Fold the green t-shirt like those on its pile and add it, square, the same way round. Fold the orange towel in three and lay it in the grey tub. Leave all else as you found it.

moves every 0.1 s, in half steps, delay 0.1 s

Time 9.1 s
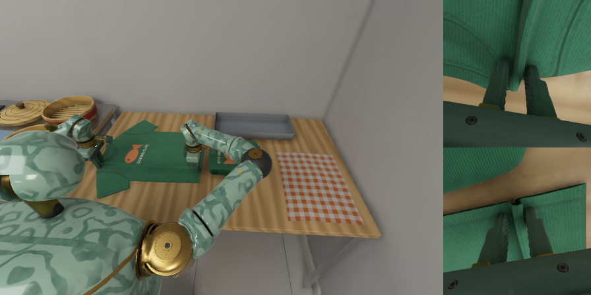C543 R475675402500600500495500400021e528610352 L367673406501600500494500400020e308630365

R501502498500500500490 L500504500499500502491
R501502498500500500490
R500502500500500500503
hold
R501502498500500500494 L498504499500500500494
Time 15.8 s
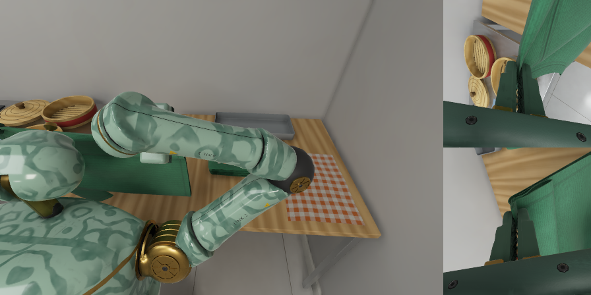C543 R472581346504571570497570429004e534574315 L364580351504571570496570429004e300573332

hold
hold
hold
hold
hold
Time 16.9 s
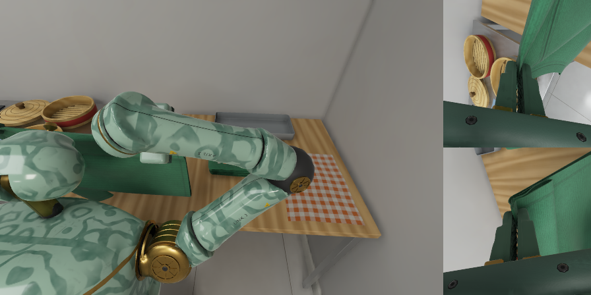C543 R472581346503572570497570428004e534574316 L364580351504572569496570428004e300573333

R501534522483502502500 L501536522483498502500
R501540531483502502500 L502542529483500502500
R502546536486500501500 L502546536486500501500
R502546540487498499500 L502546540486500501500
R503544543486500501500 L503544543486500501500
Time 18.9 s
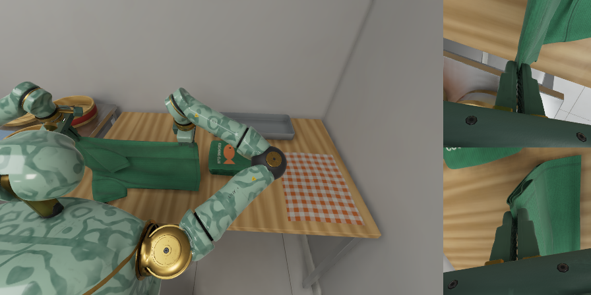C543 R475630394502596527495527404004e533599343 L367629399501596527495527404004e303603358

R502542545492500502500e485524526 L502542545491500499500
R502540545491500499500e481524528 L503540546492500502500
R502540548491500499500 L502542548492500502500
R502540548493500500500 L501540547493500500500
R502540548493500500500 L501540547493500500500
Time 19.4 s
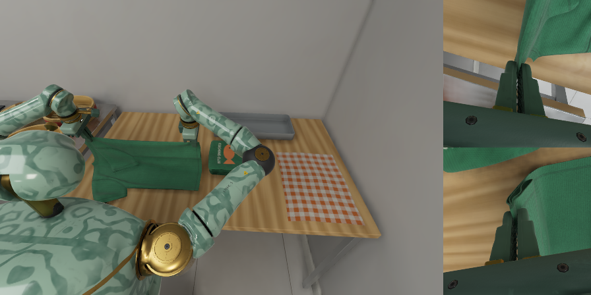C543 R475642407501598518495518402004e528605351 L367641412501598518495518402004e309608364

R504538549493500500500 L501540549493500500500
R503538550493500500500 L503540550493500500500
R501540549493500500500 L501538549493500500500
R501540549493500500500 L502540548495500501500
R503538550493498500500 L502540548495500501500
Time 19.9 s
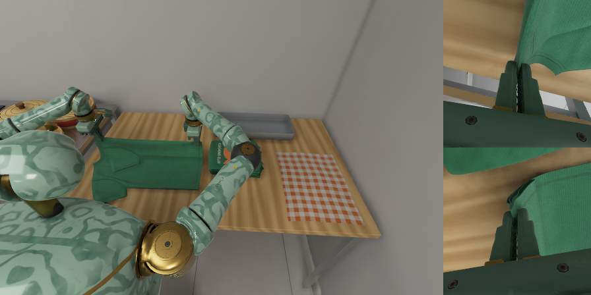C543 R476654421501600510494510401004e519610359 L368653426500600509495509401004e317612370

R502538548495498501500 L501540547493500500500
R502540545495500501500 L501540547494500499500
R503542546496500500500 L502540545496500500500
R503540543496500500500 L502538540496500502500
R500534535 L503534534497500501500
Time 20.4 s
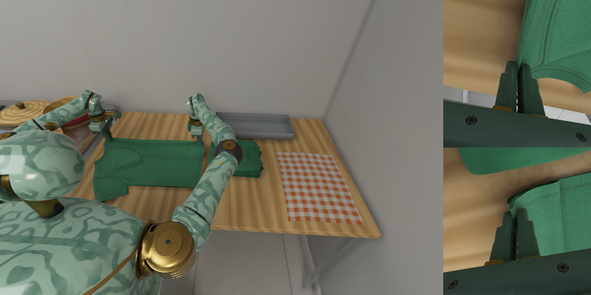C543 R477666435500600503495503400004e506615367 L369665440501600502495502400004e331617376

R499524525498500499500 L502524524
R502514517 L500516516499500502500
R500506507
R502502501 L502500501500500500500
hold
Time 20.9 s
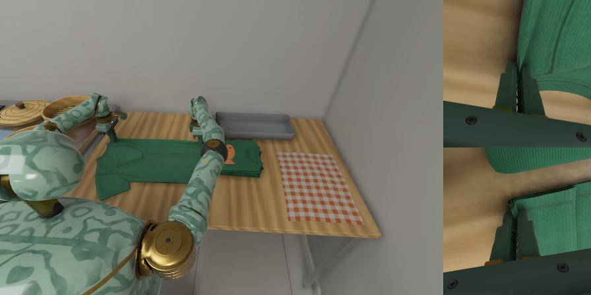C543 R477673441500600501495501400004e496618371 L369672446500600500495500400004e341619379

hold
hold
R500498504499500502518 L500498504500500500518
R499494509499500502536 L499494509500500500536
R499490509 L499490509
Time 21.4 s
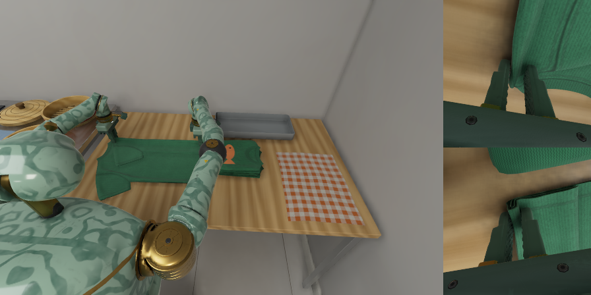C543 R477673442500600500495500400027e495618371 L369672447500600500495500400033e342619379

R500482507 L500480507
R500462504 L500462504
R500448500 L502450501
R499464497 L501464498
hold
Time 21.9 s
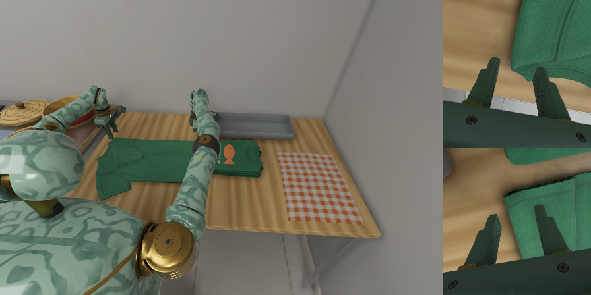C543 R477664444499600500495500400040e490614372 L369664449500600500495500400040e347615379

hold
hold
L499496497
R500486488 L503482483
R499468469 L509456457
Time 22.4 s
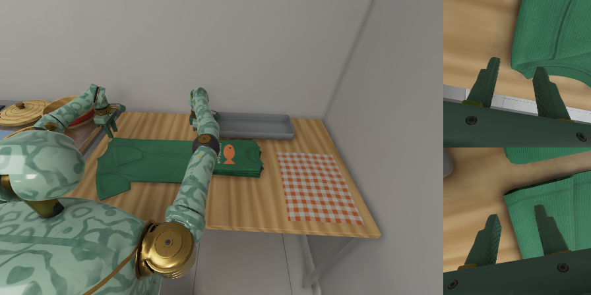C543 R477664443500600500495500400040e489613372 L369663448500600500495500400040e347614379

R498456452 L511442434
R497456445 L513450426e427484478
R498468448 L514470425e438498483
R497482450498502499500 L514488425
R497490445 L516496421
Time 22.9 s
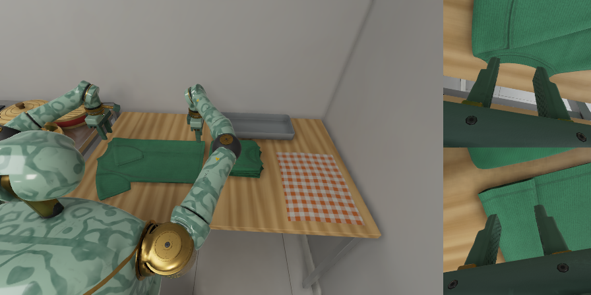C543 R477655431500600501495501400040e506608366 L372652430500600501494501400040e329610375

R497494442 L517498420
R497498442 L517500420
R498502443e539512477 L517502420
R497502442499500502497 L517502415497500498497
R498502441 L518502413
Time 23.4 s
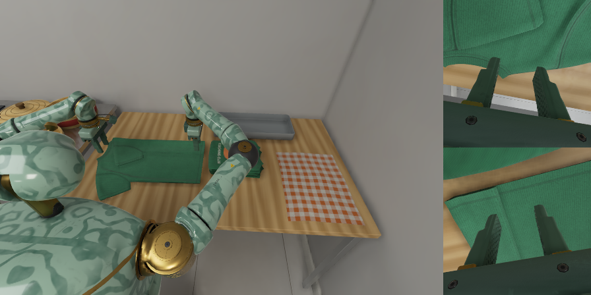C543 R476654416500600501494501400040e519609359 L377652409499600501495501400038e318612371

R498502441 L518504413e483520493
R497504438 L519508412
R497506438 L520508410
R498508436 L521510408
R499508439 L521510413498500499500
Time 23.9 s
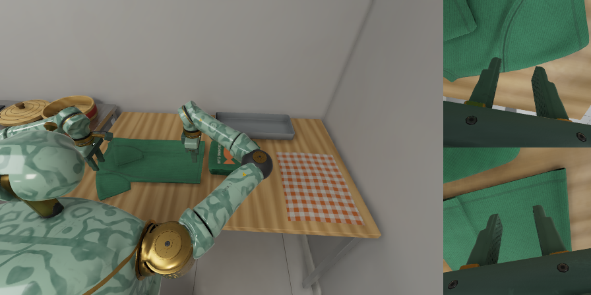C543 R475655399500600501494501400037e528611352 L382654385499600501495501400037e313616368

R497508445 L519510421
R497508457 L515510435
R498506468 L510508450
R499504481 L507506469
R501500491 L504502486
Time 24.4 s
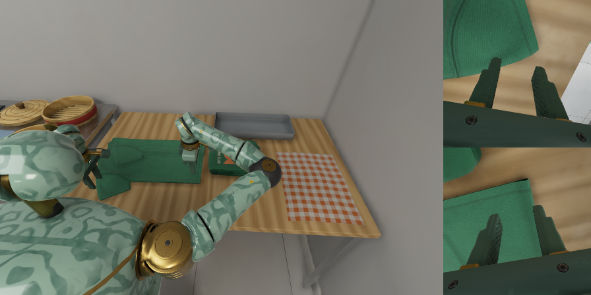C543 R475658387500600500494500400037e534613346 L385656367500600501494501400037e315620370

hold
hold
hold
R500510496501500498500 L500512496
R501522491503500499500 L502526489503500499500e502526501
R503532488504498500500 L503538488505500499500
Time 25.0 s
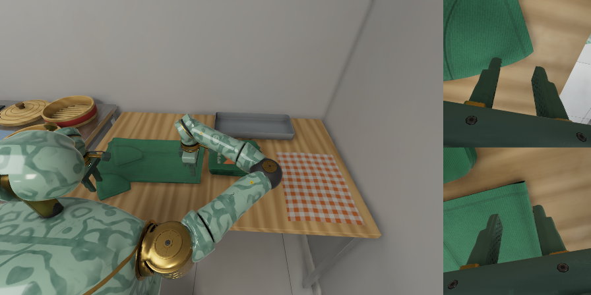C543 R475659386500600501494501400037e534614346 L386659366500600500495500400037e316621370

R504540486504500500503 L504544486504500500503
R503540490505500499500 L503544488504500500500
R501538494505500499500 L501540491505500499500
R500536496 L500534496
R501532498 L501526498
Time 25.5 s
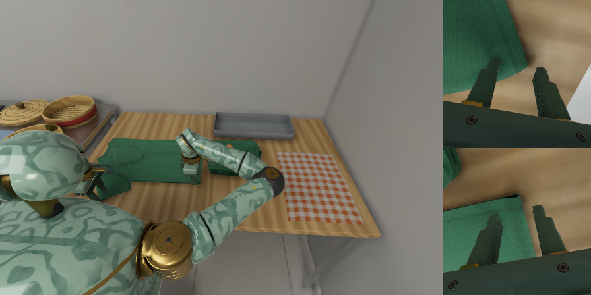C543 R475670384501600505495505400037e537620343 L386670363500600505495505400040e316629370

R500524500 L501518498
R500514500 L499510497
R501506498 L498504499
hold
hold
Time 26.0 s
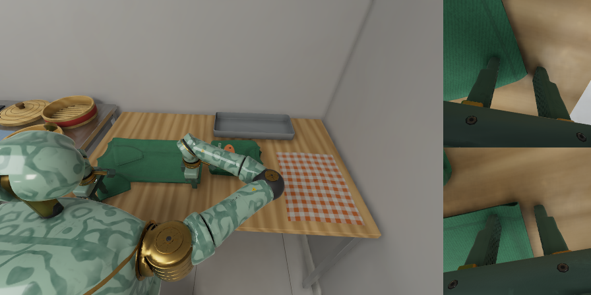C543 R475675384500600505494505400040e537623343 L387674363501600505495505400040e315632369

hold
R499502502500500500493 L499502502502500501493
R500502504500500500486 L499502506502500501486
R500502507 L499502509
R500502507500500500490 L499502509500500500490
R500502507500500500490 L499502509500500500490
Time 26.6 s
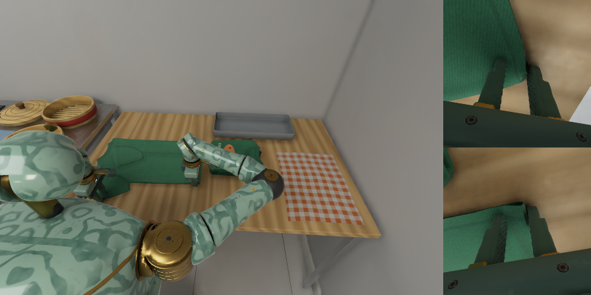C543 R475675385500600505494505400016e537623343 L387674364501600506495506400017e315632369

R500502507500500500495 L500502507500500500495
R502502508 L500502507
R500502507500500500495 L500502507499500502495
R499502509500500500495 L499504509499500502495
R501502510 L499504509
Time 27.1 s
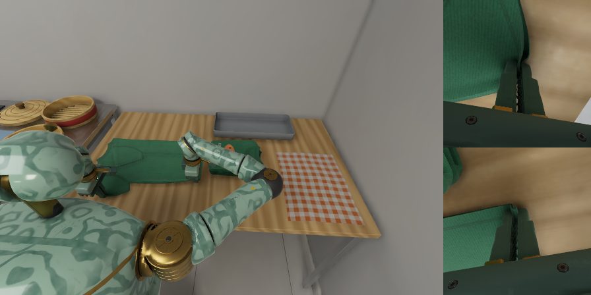C543 R476675387500600506495506400004e536623344 L387674366500600505495505400004e315631369

hold
hold
hold
hold
R500496500 L501490503
R500488500498500499500 L501476503
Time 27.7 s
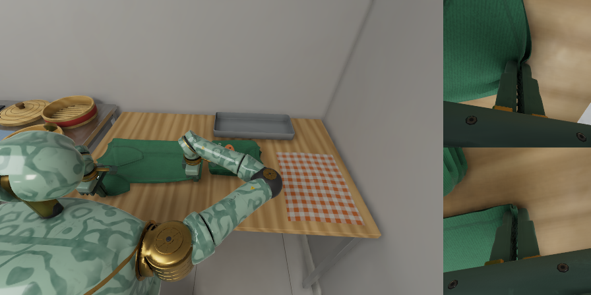C543 R476675388500600506494506400004e536622344 L386673367500600505495505400004e315631369

R499482502497500501500 L501464503498500499500
R499480502497500501500 L500454507
R500478504496500500500 L501448519
R500476507496500500500 L501442526497500501500
R501476510496500500500 L501442533
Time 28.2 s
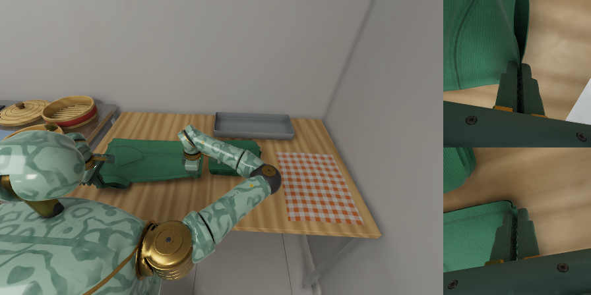C543 R476670389500600502495502400004e535620346 L387662371500600504495504400004e316624370

R500478512496500500500 L502446540497500501500e511466504
R500480516496500500500 L501452549
R501482519497500501500 L502458557
R501484519497500501500 L503462562500500500500
R502486520496500500500 L502466564497500501500
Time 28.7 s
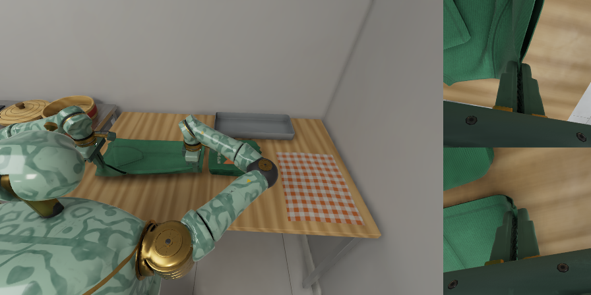C543 R476664394500600498495498400004e532616348 L387648384500600501495501400004e318614371

R503488523496500500500 L501472570
R500490523496500500500 L503480574500500500500
R499494525496500500500 L502488575500500500500
R501496526497500501500 L502496575
R502498524497500501500 L502504575500500500500
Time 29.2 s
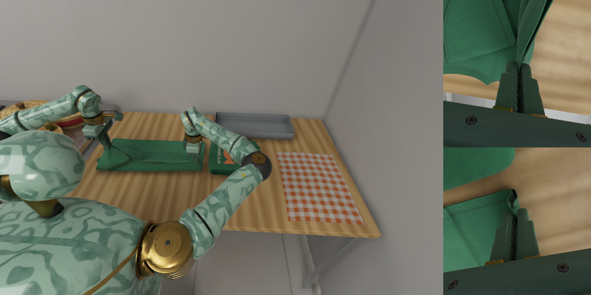C543 R476662400500600494494494400004e528614352 L388642404500600498495498400004e325606373

R500500523496500500500 L503510574499500502500
R500504523496500500500 L503518571499500502500
R501508522497500501500 L502524568500500500500e545514515
R502512520497500501500 L502532564500500500500e545522515
R501512519496500500500 L502540557
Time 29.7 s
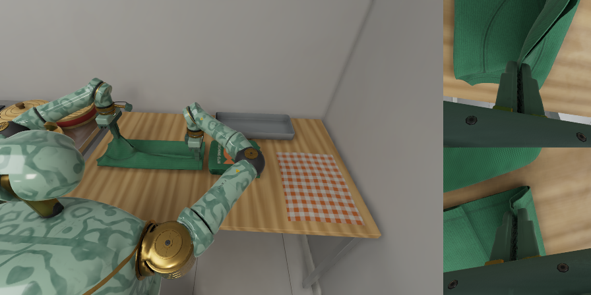C543 R477663407499599490494490401004e523613356 L389647424500600496495496400004e336606376

R500514516496500500500 L502546552499500502500
R499516513497500501500 L502548545
R501518510497500501500 L502552536500500500500
R501520510496500500500 L502556529
R500520507 L501554519499500502500
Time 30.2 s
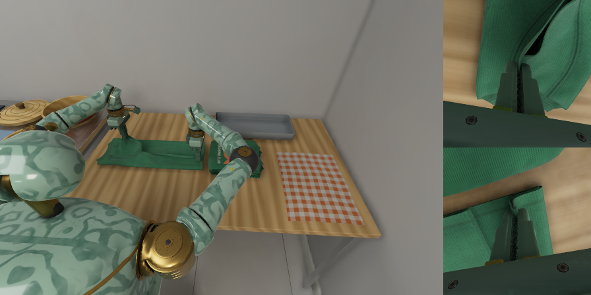C543 R477668411499599485494485401004e519615360 L390660437500600494495494400004e349612379

R501516503497500501500 L501546510
R500510500 L501534505500500500500
R498508499 L499524502
L498512499
hold
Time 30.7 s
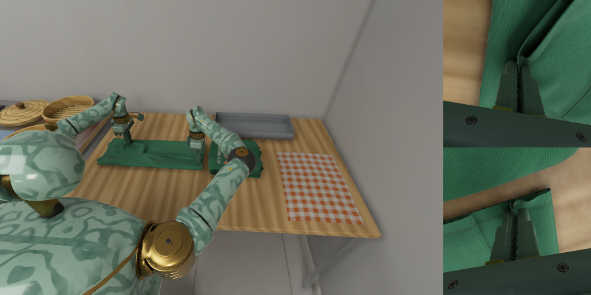C543 R477672412499599483495483402004e518617361 L390670439500600493495493400004e354618380

hold
hold
R500500507507500500518 L500500507503500499519
R502498517514500499524 L502500517507500500525
R501498522514500499500 L502500520509500501500
R502496524514500499504 L501498522509500501504
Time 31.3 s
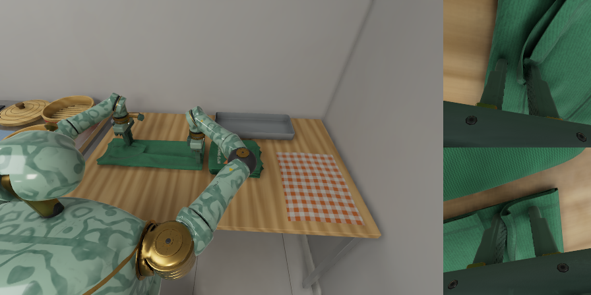C543 R477672414499599489495489401028e518618360 L390671441500600496495496400029e355618380

R502492529514500499500 L501494526510500499500
R501486531513500498504 L502484524510500499504
R501466526507500500500 L506464517510500499500
R502444520504500500504 L511446509509500501504
R505428512 L519430491506500501500
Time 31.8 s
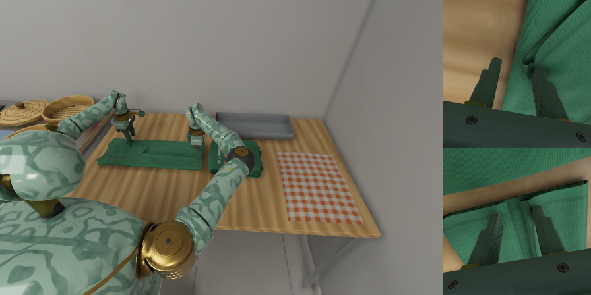C543 R477669422500600500495500400036e517616361 L391667448501600504495504400037e359617380

R507428504 L526428476
R503456499 L518454481
R501486498
hold
hold
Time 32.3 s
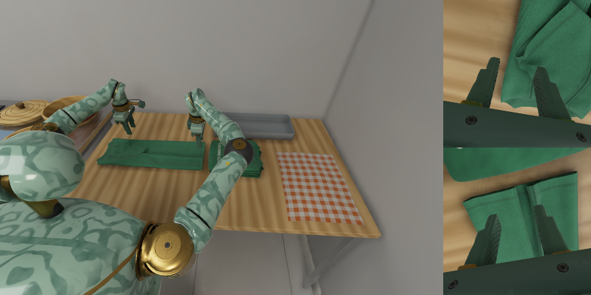C543 R478655424500600501495501400040e515608361 L395654445500600507495507400041e359609379

hold
B501498500
B503495500
B505492500
B507488500
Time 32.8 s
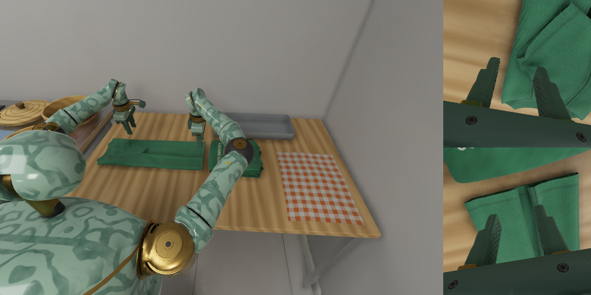C543 R479655424500600501495501400040e516608362 L396654445500600507495507400041e360609380

B509485500
B510483500
B511481500
B513478500
B514477500
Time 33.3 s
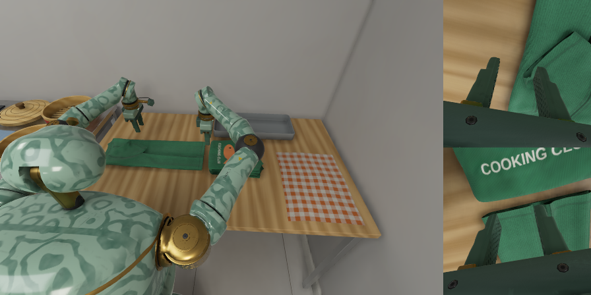C543 R488655429500600501494501400040e525608367 L405654450500600507495507400041e369609384

B514476500
B514476500
B514476500
B514476500
B513477500
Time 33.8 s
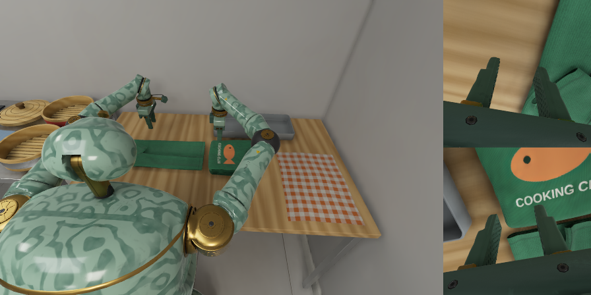C543 R502655436500600501494501400040e539608374 L419654457500600507495507400041e382609391

B512479500
B511481500
B510484500
B508487500
B506490500
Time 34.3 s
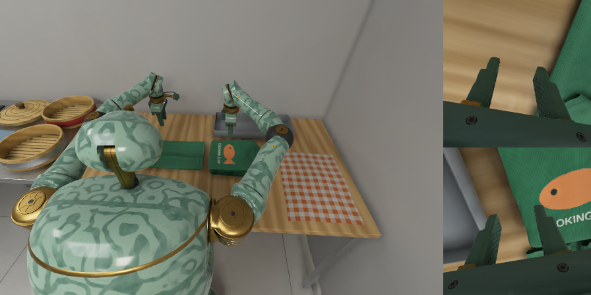C543 R514655442500600501494501400040e550608380 L430654463500600507495507400041e394609397

B504492500
hold
hold
hold
hold
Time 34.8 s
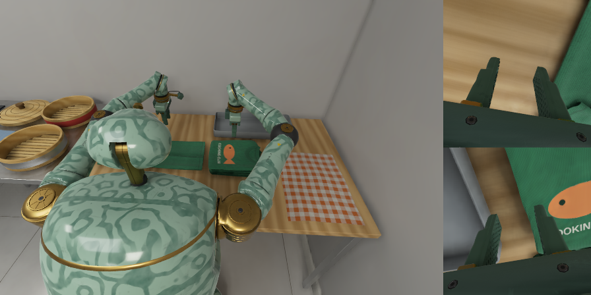C543 R517655444500600501494501400040e554608381 L434654465500600507495507400041e398609399

hold
R499498490500494500500 L505498496500494500500
R496496479503488499500 L511498493500488500500
R495496469504482500500 L520500489503482499500
R492496463504476500500 L525502485503476499500
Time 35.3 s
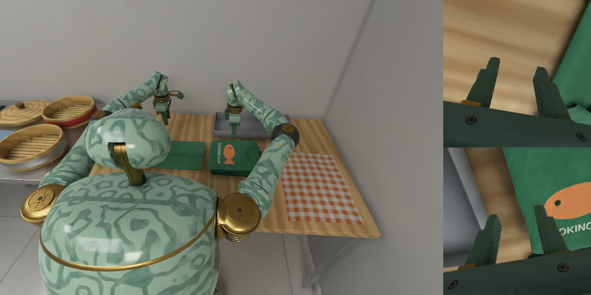C543 R516655442500600501499501400040e555608380 L435654464500600507499507400041e398609399

R489496456505470499500 L529502482503470499500
R484496451505466499500 L535502479503466499500
R483496450504464500500 L538502478501464498500
R481496454504464500500 L537502480501464498500
R479498457505464499500 L535502479503464499500
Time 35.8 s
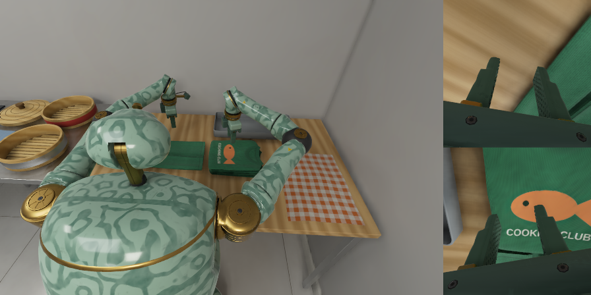C543 R513654430499600507528507404040e563608374 L444655459498600508529509405041e400610399

R477498461505464499500 L535502479503464499500
R476498463504464500500 L534502481503464499500
R475500464504464500497 L535502479501464498500
R474500466505464499500 L535502479501466498500
R473500470506466497500 L535500479503466499500
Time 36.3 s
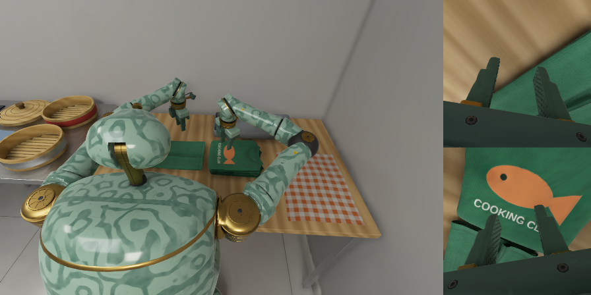C543 R506654419497599512560512421037e567608371 L454656454495600508560510421041e406611398

R470500473506466497500 L535500479503464499500
R467500474506464497500 L535502479503464499500
R463502476505464496500 L535502479503464499500
R460504477505466496500 L535502479503466499497
R458506477506464497500 L535502479503466499500
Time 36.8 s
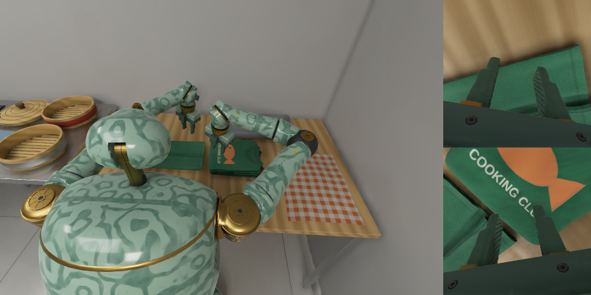C543 R498655412495598517583513446037e566607372 L464657448492599508583511446041e414611396

R456506481506464497500 L535502479503464499500
R452506483506466494500 L537500480501464498500
R451508485506466494500 L534500481501466498500
R454506487506468497500 L531500483503468499500
R459506490505474499500 L528502484503472499500
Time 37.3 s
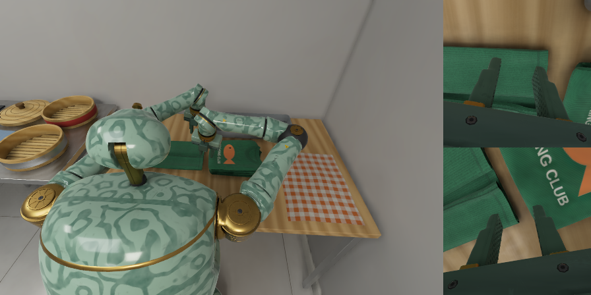C543 R485657407493598520597511478037e559606377 L474658443490599506597511478038e425612392

R467504492503480499500 L521500487503480499500
R478502494501486498500 L512500491503488499500
R488500497501492498500 L506498494500494500500
L501498498500498500500
hold
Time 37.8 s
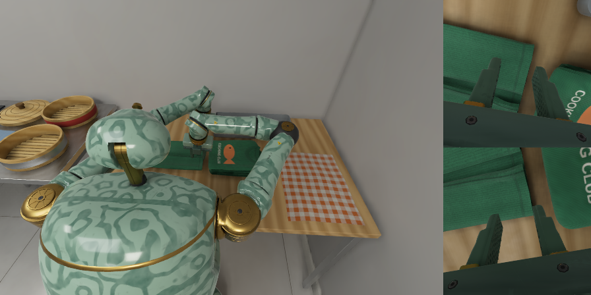C543 R477658406491597522599510496037e553606381 L479658440489599505599511495038e431612389

hold
R503514499 L502514497
R504532500 L505532491
R505546503 L507546492
R503552502 L507550492
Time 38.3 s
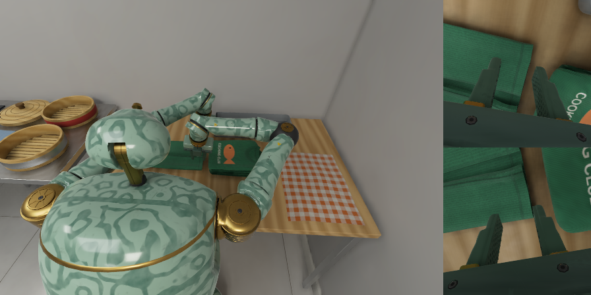C543 R477662406491597522599510496037e554608381 L479662439489599506599511495038e430614390

R503548499 L504546493
R501540498 L500538496
R500528500 L499526497
R498516499 L500516500
R498508499 L501506498
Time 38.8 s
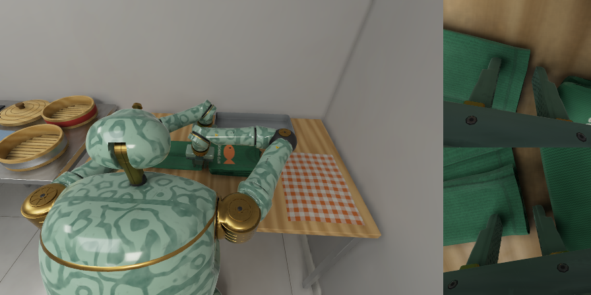C543 R478674406491597522599510496037e554614382 L480673438489599506599511495038e428621391

hold
R501506498499500502500
hold
hold
R496506500499500502494 L497504498500500500494
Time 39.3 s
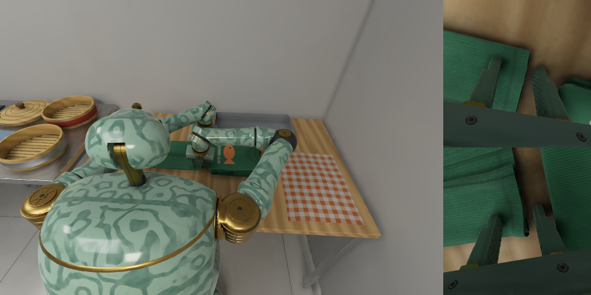C543 R478674406491597522599510496037e554615382 L480674438489599506599511495037e428621391

R494506499499500502488 L494504499500500500488
R491506499 L491504499
R491504499500500500490e493512505 L490502501499500502490e494494503
R488504500500500500490 L490502501499500502490e494492503
R491504499500500500494 L493502500500500500494
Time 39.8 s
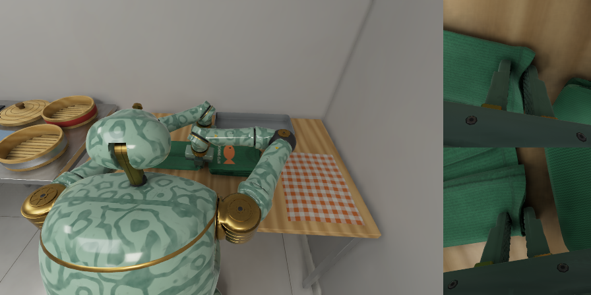C543 R477674406491597522599510496016e553616382 L479674438489599506599511495016e426621392

R494504499 L491502499
R494504499498500499495 L493502500500500500495
R494504499498500499495 L493502500499500502495
R496504500
L496502500
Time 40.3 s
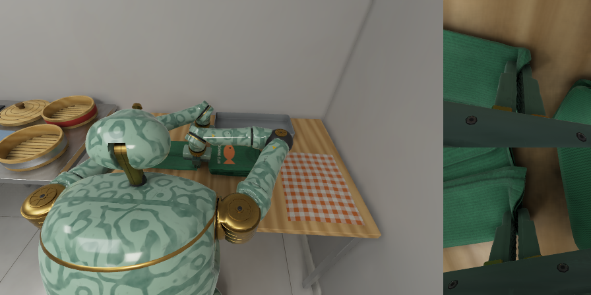C543 R475674406491597522599510496005e552616384 L477674438489599506599511495005e424621393

hold
R498504499500500500490
hold
hold
hold
R499494497 L497492501499500497500
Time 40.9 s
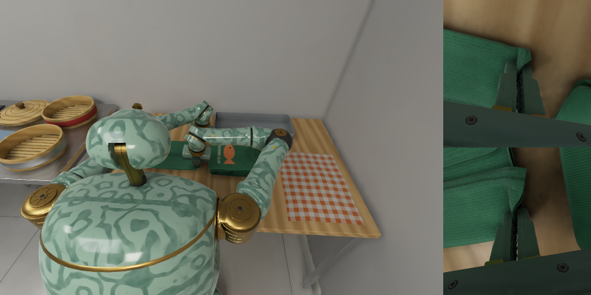C543 R475674407491597522599510496004e551616384 L477673438489599506599512495005e424621394

R499480497499502497500 L497478501
R497460498 L495460501499500497500
R492446498499500495500 L494444499500500496500
R488438497500500493500 L489436498500500493500
R482434499499502490500 L484432500501500491500
